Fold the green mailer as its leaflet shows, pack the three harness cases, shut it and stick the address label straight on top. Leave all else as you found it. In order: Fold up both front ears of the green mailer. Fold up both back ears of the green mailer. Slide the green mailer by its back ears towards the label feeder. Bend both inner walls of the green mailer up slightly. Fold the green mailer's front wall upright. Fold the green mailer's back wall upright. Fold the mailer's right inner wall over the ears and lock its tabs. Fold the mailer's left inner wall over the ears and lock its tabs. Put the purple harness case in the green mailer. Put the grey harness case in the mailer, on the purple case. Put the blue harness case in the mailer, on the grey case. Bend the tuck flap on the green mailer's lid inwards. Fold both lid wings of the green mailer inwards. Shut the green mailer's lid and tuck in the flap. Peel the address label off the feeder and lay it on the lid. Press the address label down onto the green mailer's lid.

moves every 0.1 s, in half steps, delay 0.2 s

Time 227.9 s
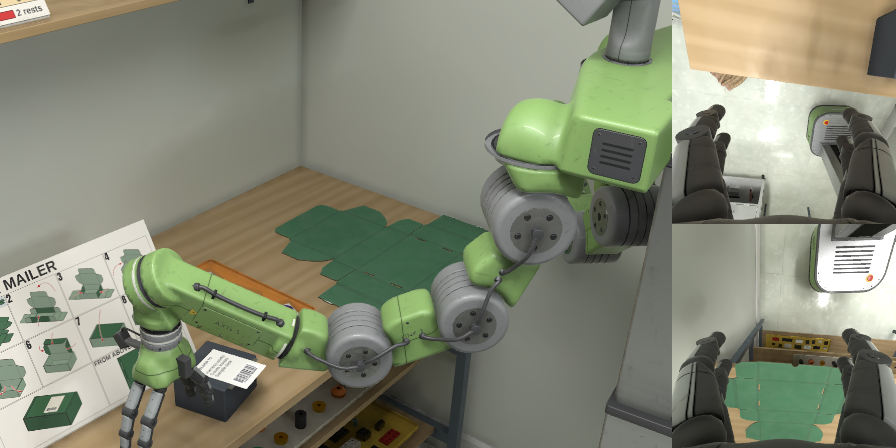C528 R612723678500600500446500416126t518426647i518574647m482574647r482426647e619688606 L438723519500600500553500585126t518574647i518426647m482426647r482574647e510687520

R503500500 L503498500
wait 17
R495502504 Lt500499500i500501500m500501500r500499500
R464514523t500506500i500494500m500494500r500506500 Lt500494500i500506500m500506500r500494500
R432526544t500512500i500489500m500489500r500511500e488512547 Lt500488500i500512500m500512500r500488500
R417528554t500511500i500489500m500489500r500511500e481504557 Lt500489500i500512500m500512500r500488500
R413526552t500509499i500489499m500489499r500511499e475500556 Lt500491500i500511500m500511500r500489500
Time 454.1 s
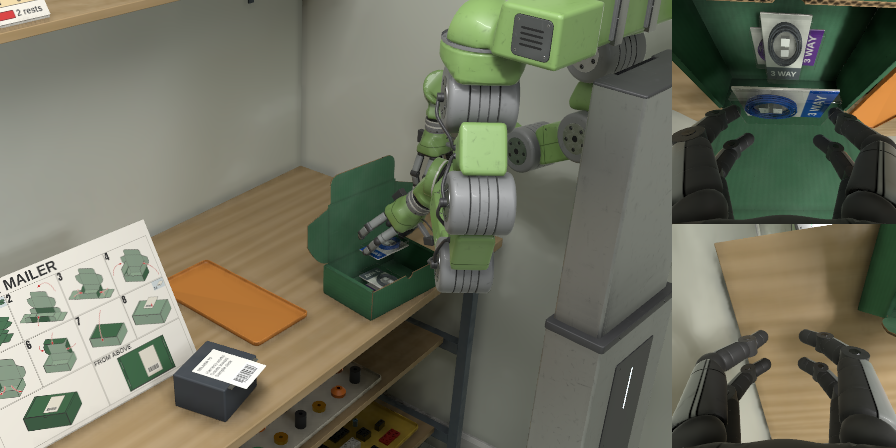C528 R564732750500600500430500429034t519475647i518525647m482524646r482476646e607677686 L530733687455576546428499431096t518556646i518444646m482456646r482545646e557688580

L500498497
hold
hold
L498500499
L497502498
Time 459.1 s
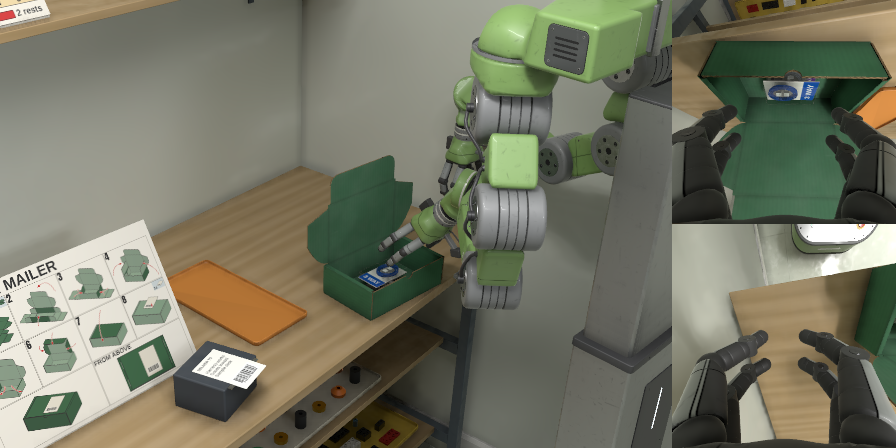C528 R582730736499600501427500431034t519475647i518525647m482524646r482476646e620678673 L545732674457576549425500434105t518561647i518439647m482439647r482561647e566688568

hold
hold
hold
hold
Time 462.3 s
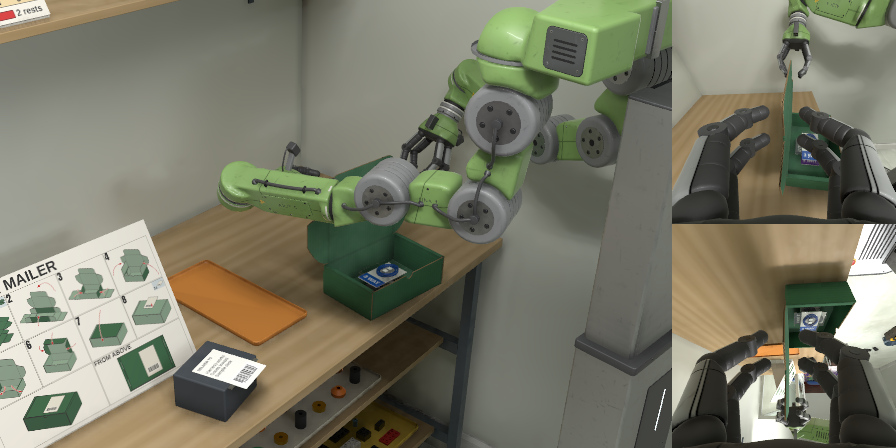C528 R551714728454580461566501425034t519475647i518525647m482524646r482476646e617672684 L495698675561533572576503435032t518524647i518476647m482476647r482524646e525661595

Re498510499 Le499512502
hold
hold
hold
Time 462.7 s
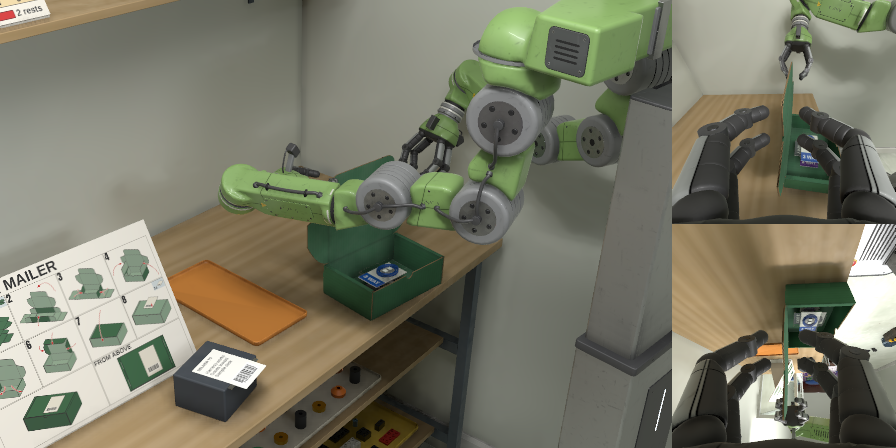C528 R551714728453580461566502425034t519475647i518525647m482524646r482476646e617672684 L496698674560532573577503436033t518524647i518475647m482475647r482525646e525662594

hold
R505498496 L504496498
hold
R503498495 L504498498
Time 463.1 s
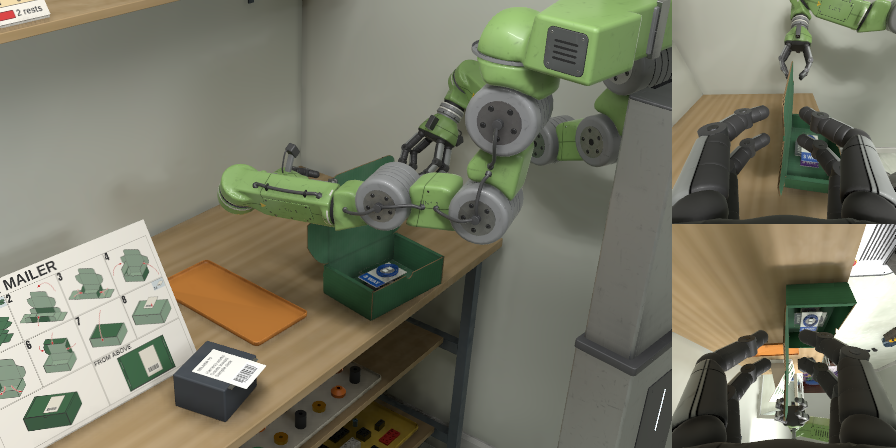C528 R551714728453580461566502425034t519475647i518525647m482524646r482476646e617673684 L495698675560532573577503436033t518524647i518475647m482475647r482525646e526663594

hold
hold
hold
L518506517t500495500i500505500m500505500r500495500
L531512536
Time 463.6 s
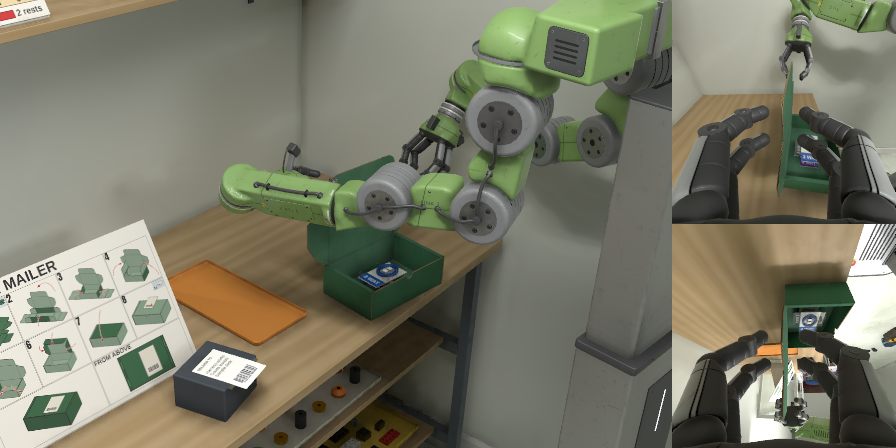C528 R552714727453580461566502425034t519475647i518525647m482524646r482476646e617673684 L496698675560532573577503436033t518524647i518475647m482475647r482525646e526663594

L535516541t500495500i500505500m500505500r500495500
L533514537t500495500i500505500m500505500r500495500
L523508523t500495500i500505500m500505500r500495500
R501498498 Lt500495500i500505500m500505500r500495500
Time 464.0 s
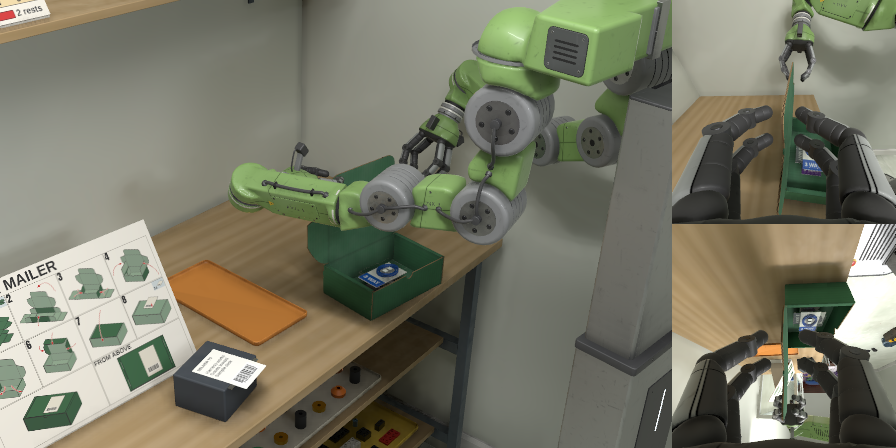C528 R552714727453580461566502425034t519475647i518525647m482524646r482476646e617673684 L501700681560532573576503435023t518519647i518480647m482480647r482520647e528665597

Lt500495500i500505500m500505500r500495500
Lt500495500i500505500m500505500r500495500
Lt500495500i500505500m500505500r500495500
Lt500495500i500505500m500505500r500495500
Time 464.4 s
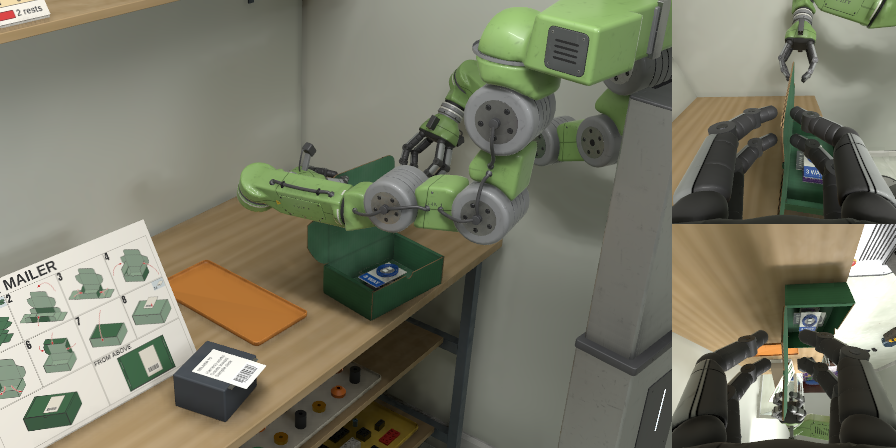C528 R552714728453580461566502425034t519475647i518525647m482524646r482476646e617673684 L503701684560532573576503436012t518513647i518485647m482485647r482515647e530665597

Lt500495500i500505500m500506500r500495500
L503500495502500504500t500495500i500505500m500506500r500495500
L514500483518504520500t500499500i500501500m500503500r500497500
L528502470537508535500t500487493i500520490m500519490r500482490
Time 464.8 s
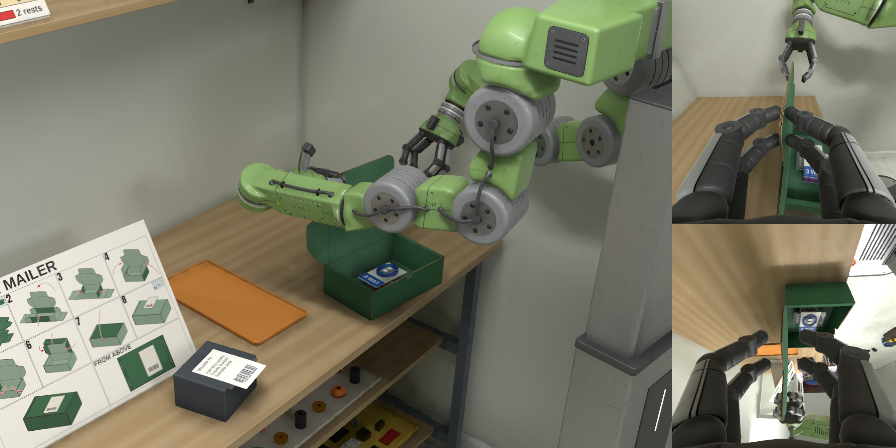C528 R552714728453580461566502425034t519475647i518525647m482524646r482476646e617673684 L503701684560532573577503436001t518508647i518490647m482491647r482509647e530665597

L534506465544508542500t500476484i500537475m500534476r500465476
L535510463546506546500t500469476i500547461m500543463r500455462
L530514467545506548500t500471478m500541465
L524516473544506549500t500472480i500546462m500540466r500456464
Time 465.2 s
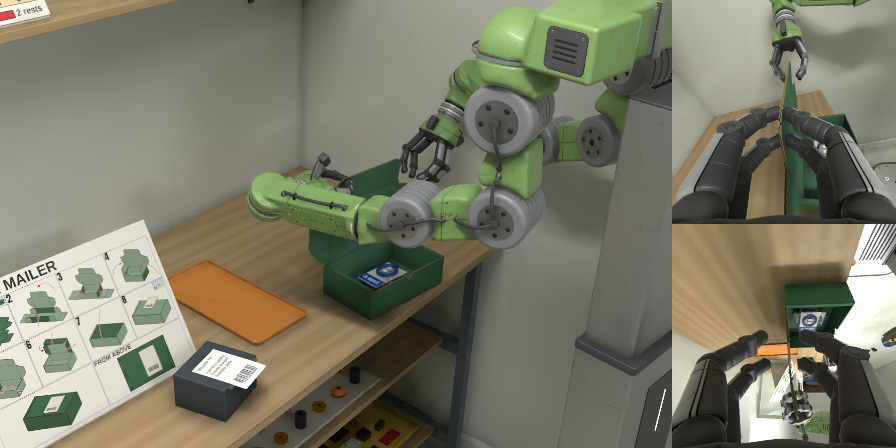C528 R552714728453580461566502425034t519475647i518525647m482524646r482476646e617673684 L508702679556528578570533437000t518504646i518491647m482495646r482508646e538671591

L519520479545506550500i500545464m500540467
L514520483546504553500
L512522486542500555500
L510524490539500553500
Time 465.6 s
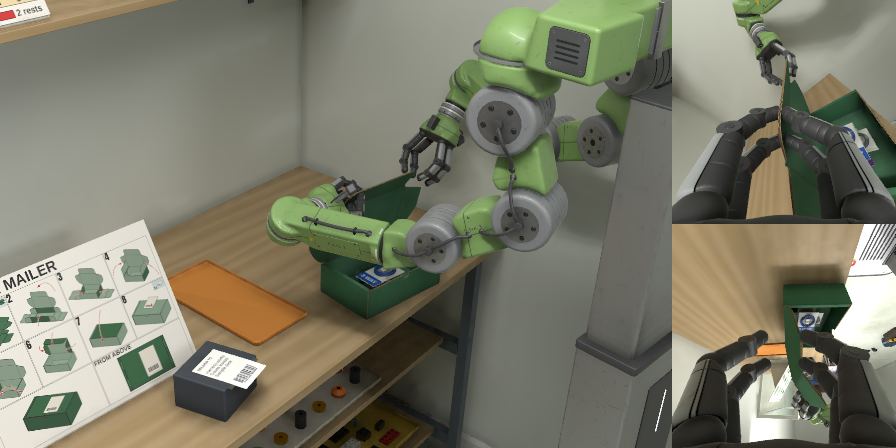C528 R552714727453580461566502425034t519475647i518525647m482524646r482476646e617673684 L513705674551520584548574453000t519503644i518491646m482495645r482507646e548679584

L508524491538498555500
L506526495537496556500
L501526498535498555500
L498526499535502555500
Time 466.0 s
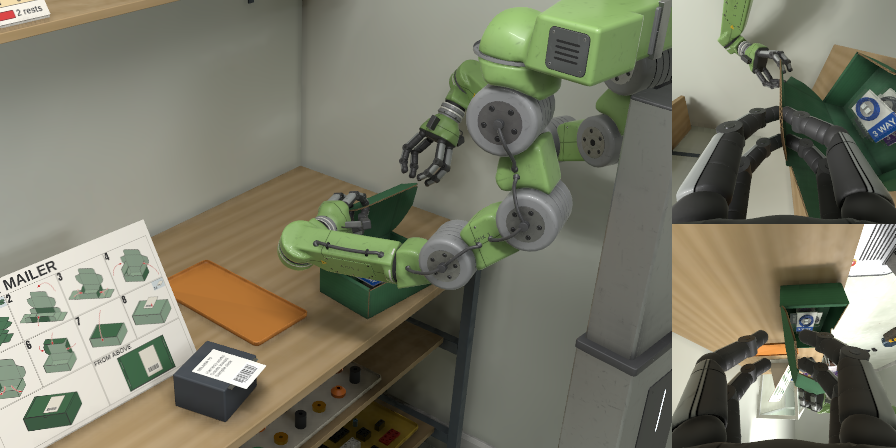C528 R552714727453580461566502425034t519475647i518525647m482524646r482476646e617673684 L515709672544512589512597481000t519503645i518491646m482495645r482507646e553684581

L497526501535502555500
L495524504535502555500
L494520505531502550500
L494518505526500544500
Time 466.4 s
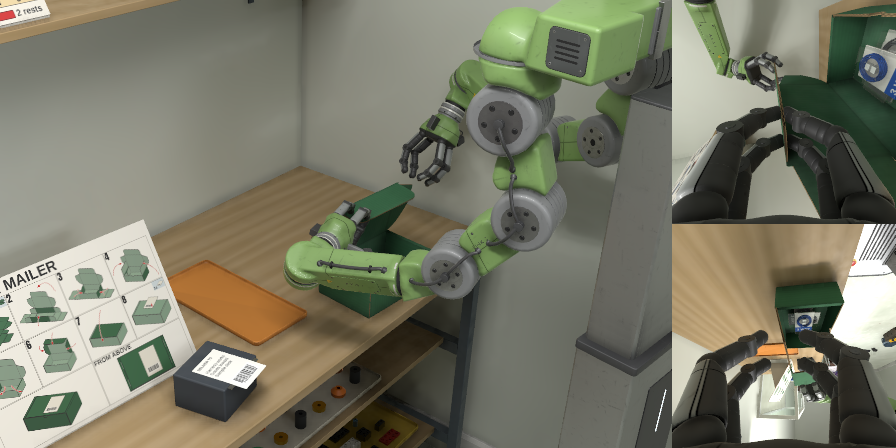C528 R552714728453580461566502425034t519475647i518525647m482524646r482476646e617673684 L515715672542504591472596508000t519504645i518492646m482495645r482507646e554688581

L495514504521500541500i500545464m500539469r500456463
L497510505516500537500i500545463
L498506503509500523500
hold
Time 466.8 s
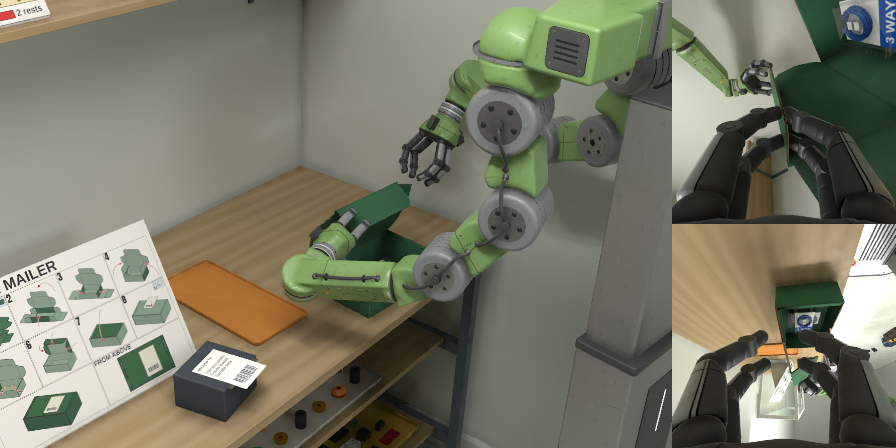C528 R552714727453580461566502425034t519475647i518525647m482524646r482476646e617673684 L513718673542499591442577527000t519504645i518492646m482496645r482508646e550690582

hold
L502500497498500503500m500538470
L502498497496500499500t500477485i500537474m500530479r500464475
L503490495486500478500t500492496i500514494m500512495r500486494e503490499
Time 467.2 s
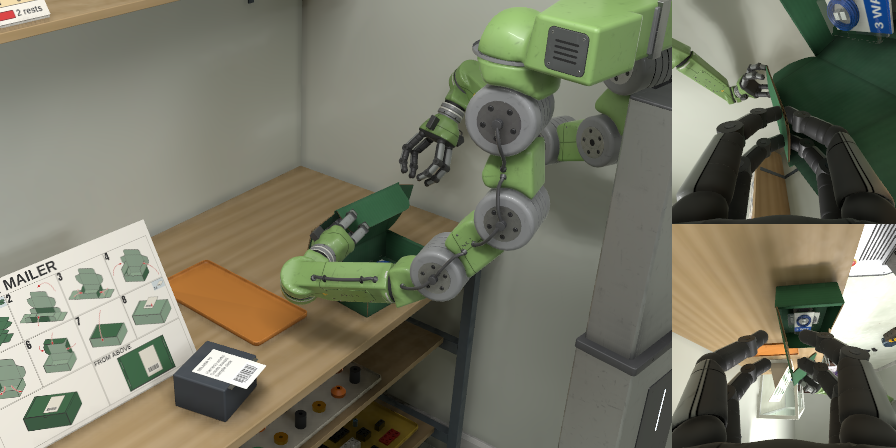C528 R552714728453580461566502425034t519475647i518525647m482524646r482476646e617673684 L513719674541498591436570530000t519504646i518492646m482496644r482508646e550691583

Re499506502 L505484493473500455500t500501500i500500501m500500501r500500501e508486496
L506480492466500447500t500501500i500499500m500499500r500501500e511488495
L506478495464500446500t500501499i500498499m500499499r500501499
L503474499465498445500t500501499i500498499m500499499r500501499
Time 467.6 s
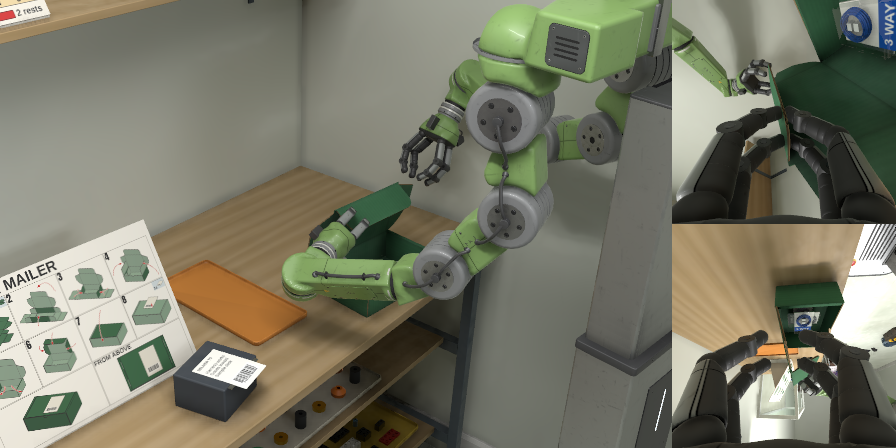C528 R552714727453580461566502425034t519475647i518525647m482524646r482476646e617673684 L513717673541501591450584522000t519506646i518491646m482495645r482509647e551689582

L499474502465496445500t500506500i500495500m500495500r500505500
L498474503464498446500t500512500i500488500m500487500r500510500
L497474505465500449500t500515501i500483500m500480500r500513500
L495480504472502459500t500512501i500483500m500485501
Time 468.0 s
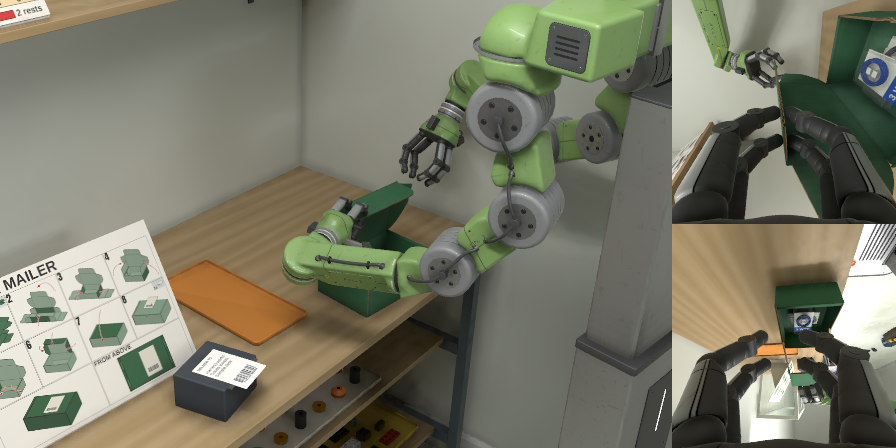C528 R552714727453580461566502425034t519475647i518525647m482524646r482476646e617673684 L513712673541508591489599496005t519509646i518488646m482491645r482511646e553687581

L496486502482502473500i500494500m500493501
L497492501490500486500i500502500
L501496498m500501500
Lm500501500
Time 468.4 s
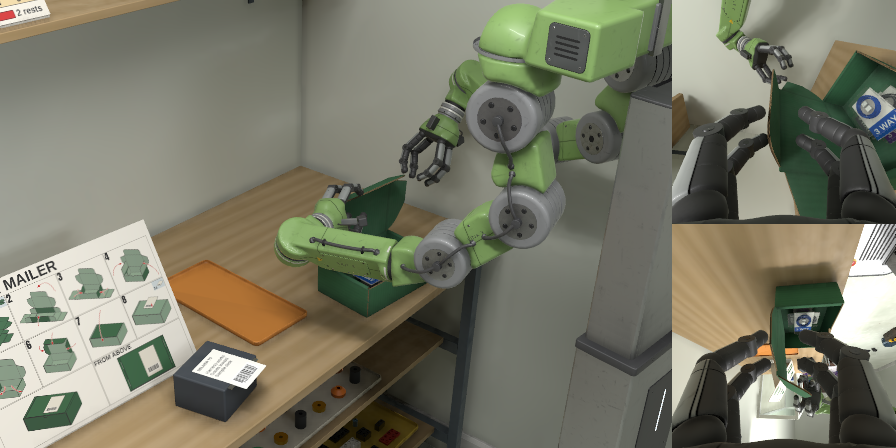C528 R552714728453580461566502425034t519475647i518525647m482524646r482476646e617673684 L512708674545514588519595475037t519524647i518471646m482474646r482523647e550684583

hold
L499498494
L484494470502502504500
L470492445503504507500
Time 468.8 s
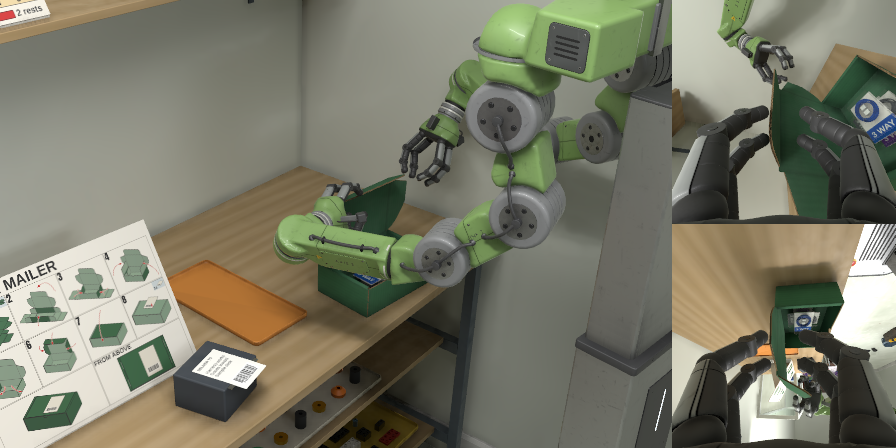C528 R552714727453580461566502425034t519475647i518525647m482524646r482476646e617673684 L512708674545515588521594474033t519524647i518475646m482475646r482524647e551683583

R498498499502500501500 L467494449506510516500
Re499502502 L469496464510518528500e454482510
R500498500502498501500 L472500484512526542500
R499500502502498501500 L475504497515532552500
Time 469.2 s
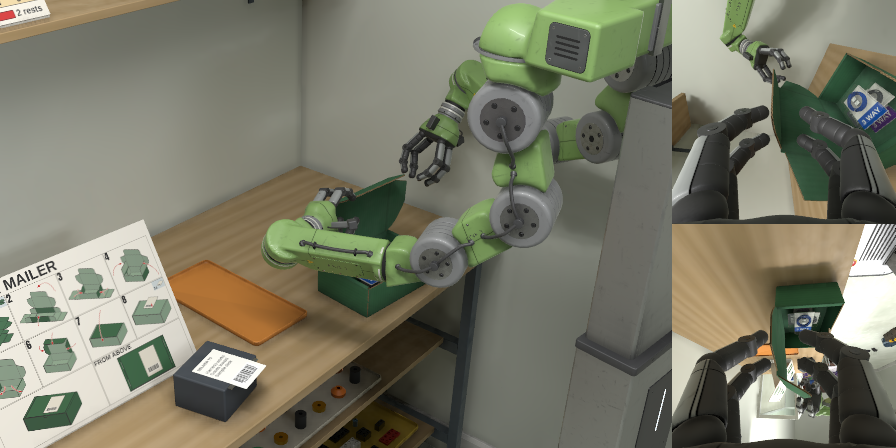C528 R551714728453580462566503425034t519475647i518525647m482524646r482476646e617673684 L507707666547516587514596475033t519525647i518475646m482475646r482524647e547683582

R499500502 L478506504516534555500
R497498501502498501500 L479504505516534555500
R497498501503498502500 L481502504516532555500
L480502501517532553500
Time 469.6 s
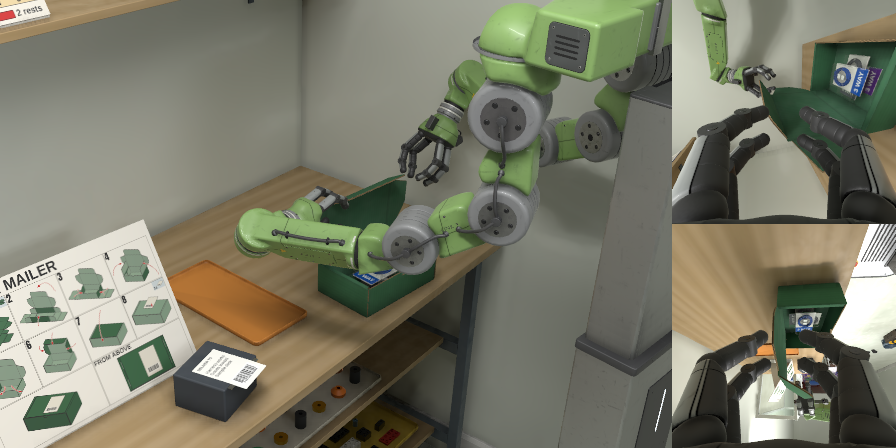C528 R551714728453580462566504425034t519475647i518525647m482524646r482476646e617673684 L502708664559525577475596488033t519525647i518475646m482475646r482524647e535679587

R500496500501500503500 L480504501516532555500
R497498501501498503500 L481504504516532555500
R499498502502498504500 L481504504516532555500
R499498502 L481504504516532555500
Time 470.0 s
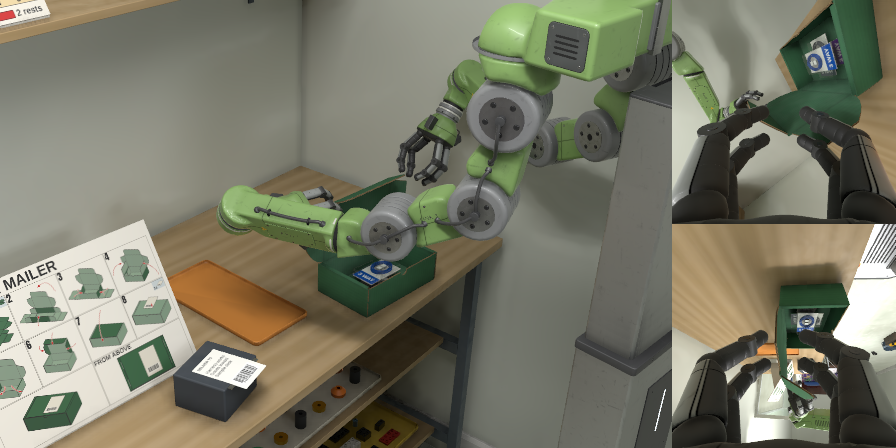C528 R550714729452579463567506426034t519475647i518525647m482524646r482476646e617674684 L497710665563541566438578511033t519525647i518475646m482475646r482524647e527675591

R500500500502498501500 L482502502516532555500
R498498499502498501500 L483502503517532553500
R498498499 L483504503517534553500
R497498501502498501500 L482504502516532555500
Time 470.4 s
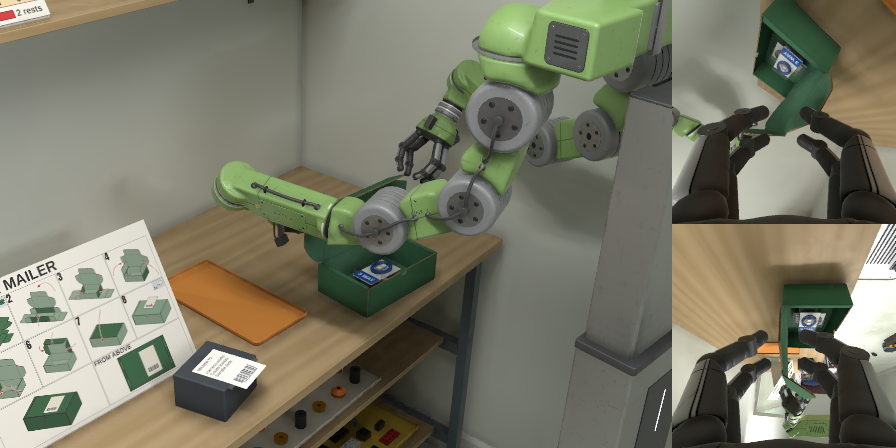C528 R549714729451579463568508427034t519475647i518525647m482524646r482476646e616674685 L492712665558558557419544538033t519525647i518475646m482475646r482524647e525675595

R497498501502498504500 L482504502515530552500
L487504501514528546500
L493502500510518531500
R501498498 L498500499505508513500
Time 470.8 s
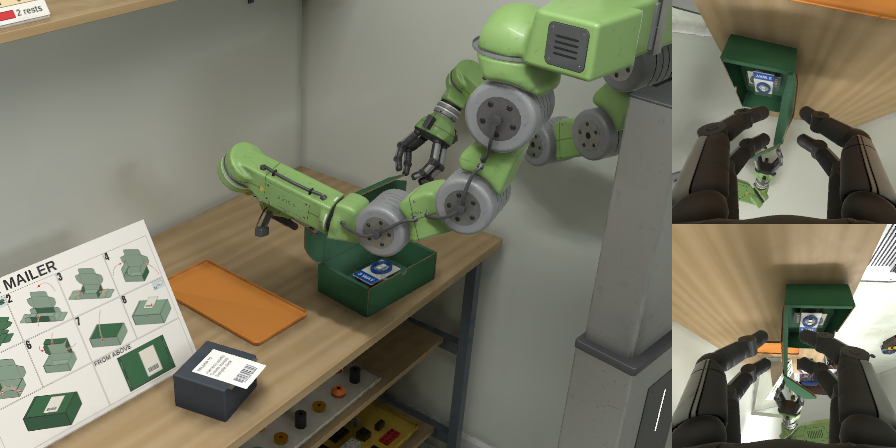C528 R548714730451579463569509428034t519475647i518525647m482524646r482476646e616674685 L487714666545572552421505562033t519525647i518475646m482475646r482524647e526677596

hold
hold
hold
R493514493t500505500i500494500m500495500r500505500 L509512508t500494500i500504500m500504500r500495500
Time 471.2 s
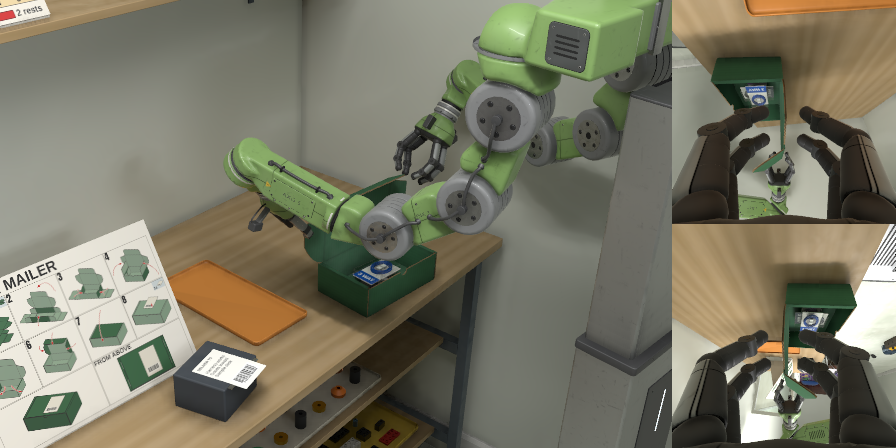C528 R548714730450579463569510428034t519475647i518525647m482524646r482476646e616674685 L486714666539576552428490568033t519525647i518475646m482475646r482524647e528678596

R483528486499500502500 L515528517
R480534484498500503500t500505500i500494500 L518534520t500494500i500504500m500504500r500495500
R480534484498500503500t500505500i500494500m500495500r500505500 L517532521499498502500t500494500i500504500m500504500r500495500
R481532482496500502500t500505500i500494500m500495500r500505500 L517530521t500494500i500504500m500504500r500495500
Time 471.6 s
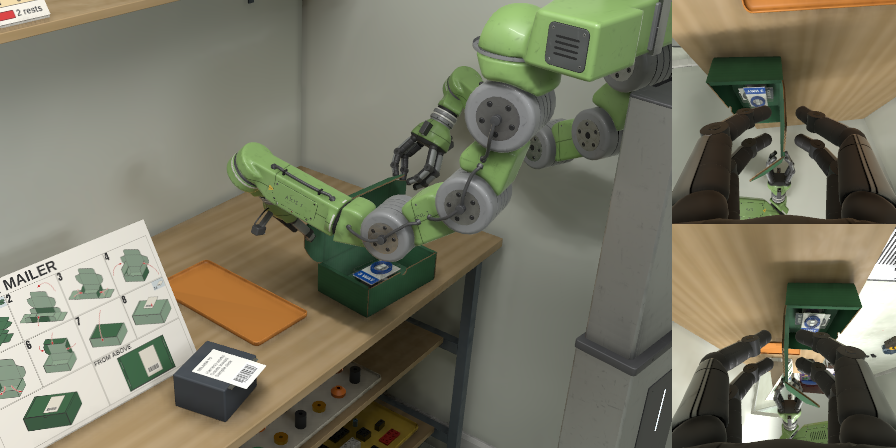C528 R545718728450578462569510428025t519479647i518520647m482521646r482480646e615675685 L488718669539576552428491568025t519519647i518478646m482478646r482521647e529679596

R482530483t500505500i500494500m500495500 L518528520t500494500i500504500m500504500r500495500
R491516489t500505500i500494499m500495500r500505500 L512516511t500494500i500504500m500504500r500495500
R499504494t500505500i500494499m500495500r500505500 Lt500494500i500504500m500504500r500495500
Rt500505500i500494500m500495500r500505500 Lt500494500i500504500m500504500r500495500
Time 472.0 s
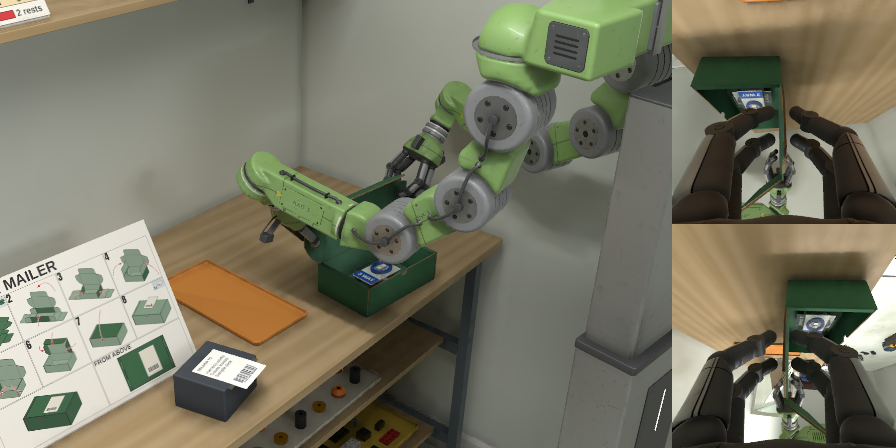C528 R541725725449576460569509428012t519485647i518514647m482515646r482484646e614677684 L491725674539576552427491568014t519512647i518483646m482483646r482515647e531681598

Rt500505500i500495500m500495500r500505500 Lt500495500i500504500m500504500r500495500
Rt500505500i500495500m500495500r500505500 Li500504500m500504500r500495500
Rt500505500i500499500m500495500r500505500 Lt500499499i500504500m500504500r500495500
Rt499500500m500495500r500505500 Li500505500m500505500r500495500
